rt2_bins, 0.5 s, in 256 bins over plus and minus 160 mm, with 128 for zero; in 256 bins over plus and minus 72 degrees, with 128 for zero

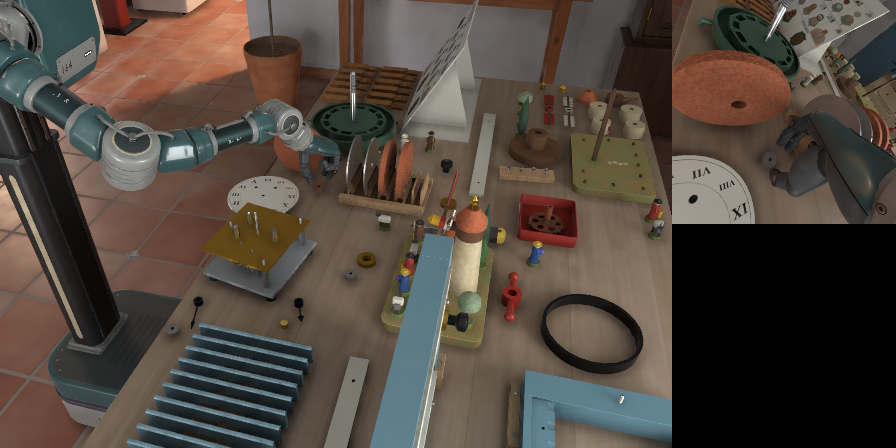R 602 123 846, 0 0 -100, 57 82 0, 33, tips 15 23 124, 23 71 125, 6 71 125, -10 40 66, -22 39 60. Base. Camera 952 -994 1622, -21 76 -62, 97 25 -2

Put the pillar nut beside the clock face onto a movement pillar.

0 127 130 102 127 129 127 201 128 133 128 128 123 128 128 122 129 128 128 128 128 128 128 128 128 128
